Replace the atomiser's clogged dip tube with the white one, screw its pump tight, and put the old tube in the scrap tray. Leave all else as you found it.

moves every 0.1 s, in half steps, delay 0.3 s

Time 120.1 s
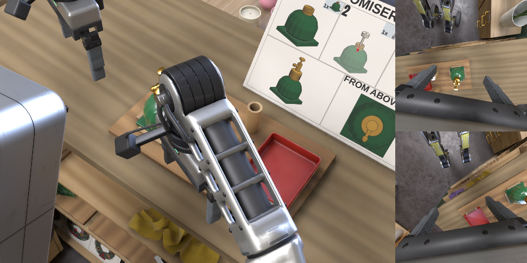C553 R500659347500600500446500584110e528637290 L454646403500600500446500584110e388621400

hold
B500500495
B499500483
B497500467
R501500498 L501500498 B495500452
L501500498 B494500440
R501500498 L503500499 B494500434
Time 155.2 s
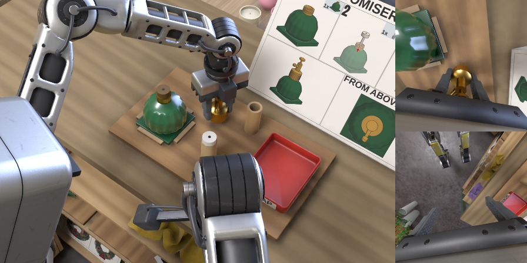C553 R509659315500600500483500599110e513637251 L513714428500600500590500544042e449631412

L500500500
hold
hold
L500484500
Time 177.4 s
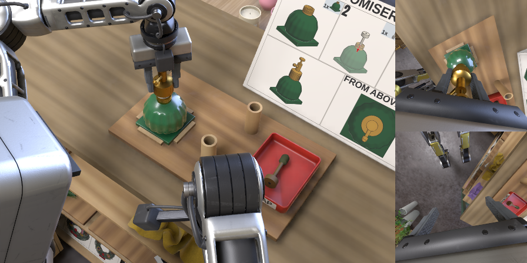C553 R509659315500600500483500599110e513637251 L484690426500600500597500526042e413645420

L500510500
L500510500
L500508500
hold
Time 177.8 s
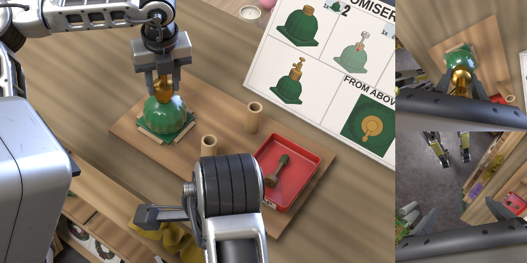C553 R509659315500600500483500599110e513637251 L484692426500600500597500526042e413646420

hold
L500502500500526500500
L500502500500554500500
L500502500500578500500
L500502500500596500500
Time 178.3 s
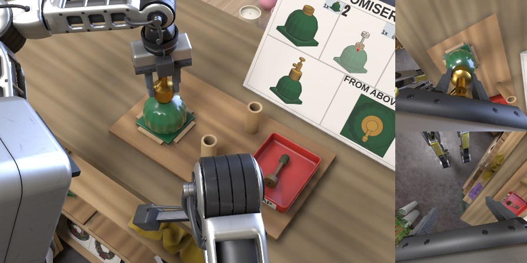C553 R509659315500600500483500599110e513637250 L484693426500600500597500524042e413647421

L500502500500602500500e501510503
L499502502500604500500
L499504502500604500500e501508503
L499504502500604500500e498496499
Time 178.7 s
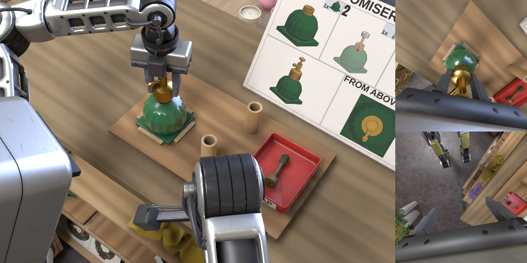C553 R509659315500600500483500599110e513637251 L484693426500600500593500463042e413650422

L499504502500604500500
L499504502500604500500e498500499
L499504502500604500500e497496498
L498504503500604500500
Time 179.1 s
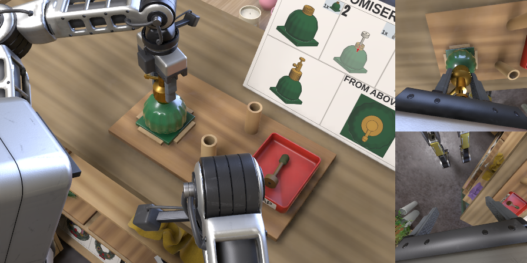C553 R509659315500600500483500599110e513637251 L484693426500600500540500408042e414651422

L498504503500604500500e498498499
L498504503500604500500
L498504503502604501500e502502501
L498504503502604501500e501494498
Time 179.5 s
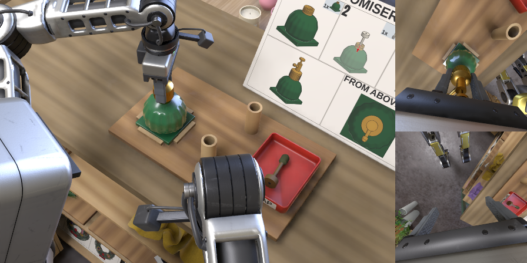C553 R509659315500600500483500599110e513637251 L484693426500600500463500407042e413651422

L500504504502604501500
L500504504500604500500e500500500
L500504504500604500500e497494498
L500504504502604501500
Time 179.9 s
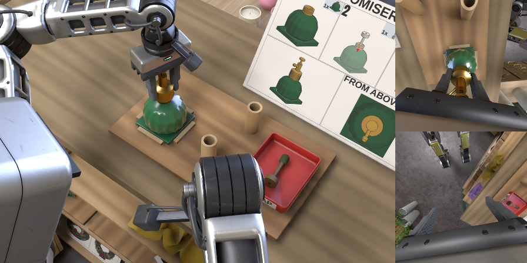C553 R509659315500600500483500599110e513637251 L484693426500600500405500469042e413652423

L500504504502604501500e498498499
L500504504500600500500
L500504504500586500500e499506502
L500504504500568500500
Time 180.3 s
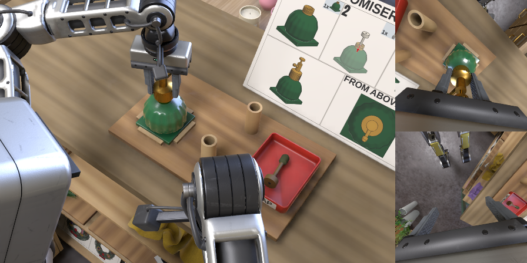C553 R509659315500600500483500599110e513637251 L484693426500600500411500545042e413651422

L501504503500540500500
L501504503500518500540
L501504503500506500540
L501504503500500500540
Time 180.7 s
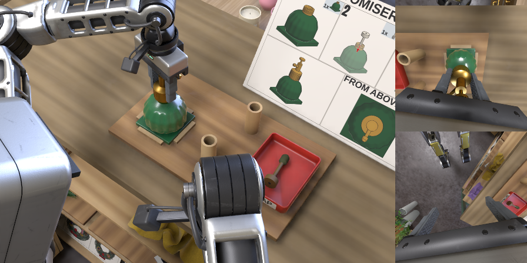C553 R509659315500600500483500599110e513637251 L484693426500600500442500582042e414653423

L500500500500500500516
L500498500
hold
hold
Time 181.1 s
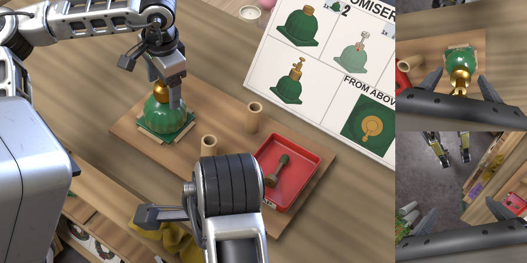C553 R509659315500600500483500599110e513637251 L484694426500600500446500584087e414653423

hold
L500500500500472500500
L500500500500440500500
L500500500500416500500
L500500500500400500500
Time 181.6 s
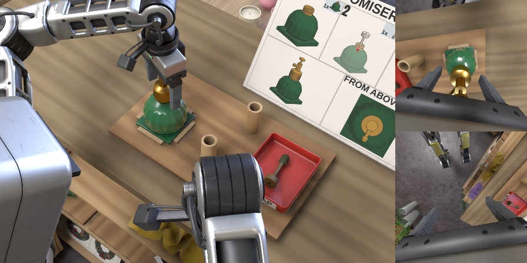C553 R509659315500600500483500599110e513637251 L484694426500600500444500583086e414653423

L500500500500392500500
L500500500500390500500
L500500500501390498500
L500498500501390498500e497462482
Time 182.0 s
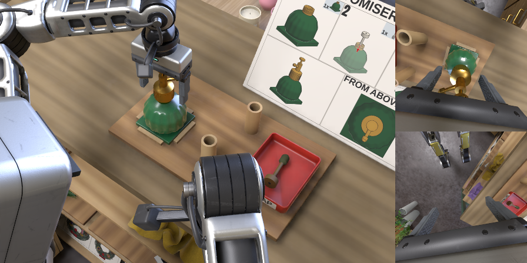C553 R509659315500600500483500599110e513637251 L484694426500600500402500520086e413648421

L500498500500390500500
L500500500500390500500
L500500500500390500500
L500500500498390499500
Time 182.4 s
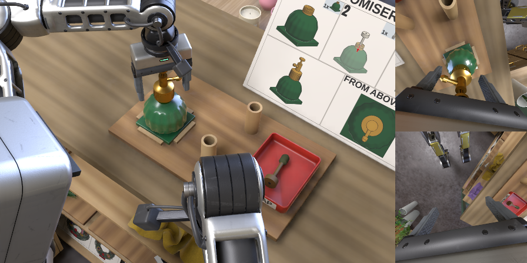C553 R509659315500600500483500599110e513637251 L484693426500600501414500449086e413640418

L500500500500390500500
L500500500500390500500e508456472
L500498500501390498500
L500498500501390498500
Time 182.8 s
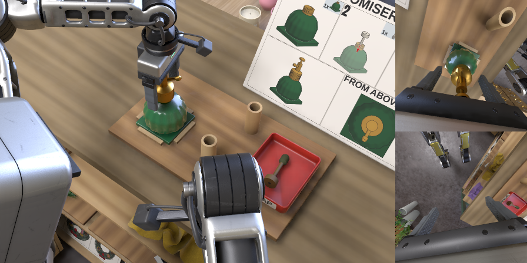C553 R509659315500600500483500599110e513637251 L484694426500600500480500402086e414632413

L500500500500390500500e510472480
L500500500500392500500e506486490
L500500500500392500500e502494497
L498500499500390500500e500500500
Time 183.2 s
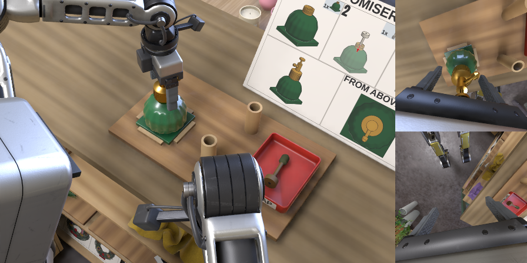C553 R509659315500600500483500599110e513637251 L484693426500600500559500419086e416624407

L500500500500390500500e499502502
L500500500500390500500e501498498
L500500500500390500500e502496497
L500500500500390500500e500500500
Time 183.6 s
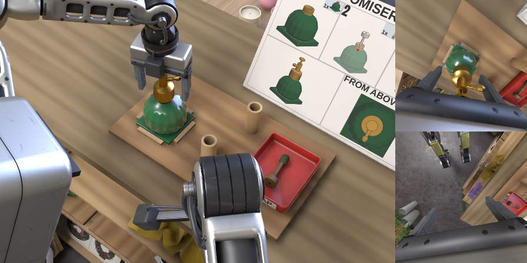C553 R509659315500600500483500599110e513637251 L484693426500600500599500489086e416623407

L500500500500390500500e499502502
L500500500500392500500e503494495
L500500500500408500500
L500500500500430500500
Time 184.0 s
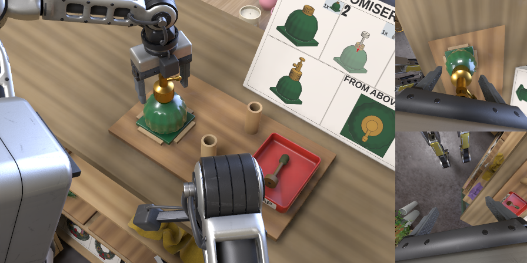C553 R509659315500600500483500599110e513637251 L484693426500600500568500574086e416623407

L500498500500462500500
L500500500500488500500
hold
L500500500500500500460
